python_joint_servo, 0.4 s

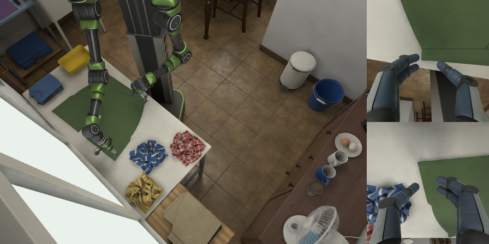R joints -9 33 58 34 -69 119, 681 -63 337, -1 0 -100, -44 -90 0, 35, tips 0 -26 146, 12 25 146, -12 25 146. L joints -33 -19 122 39 -95 104, 265 19 336, 0 1 -100, -44 -90 -1, 35, tips 0 27 145, 12 -25 147, -12 -25 147. Torso joints 722. Base. Camera 1081 519 1827, -41 -10 -91, -18 98 -3
right.servo_j([-0.164, 0.570, 1.021, 0.596, -1.208, 2.083])
right.gripper.move(0.035)
right.move_thumb(0.000, -0.026, 0.146)
right.move_index(0.012, 0.025, 0.146)
right.move_middle(-0.012, 0.025, 0.146)
left.servo_j([-0.579, -0.335, 2.127, 0.688, -1.659, 1.809])
left.gripper.move(0.035)
left.move_thumb(0.000, 0.027, 0.145)
left.move_index(0.012, -0.025, 0.147)
left.move_middle(-0.012, -0.025, 0.147)
torso.move(0.722)
base.move(0.000, 0.000, 0.000)

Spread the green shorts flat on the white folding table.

right.servo_j([-0.164, 0.567, 1.042, 0.592, -1.223, 2.094])
right.gripper.move(0.034)
right.move_thumb(0.000, -0.027, 0.146)
right.move_index(0.012, 0.025, 0.147)
right.move_middle(-0.012, 0.025, 0.147)
left.servo_j([-0.579, -0.333, 2.144, 0.689, -1.673, 1.821])
left.move_index(0.012, -0.026, 0.147)
left.move_middle(-0.012, -0.026, 0.147)
torso.move(0.707)
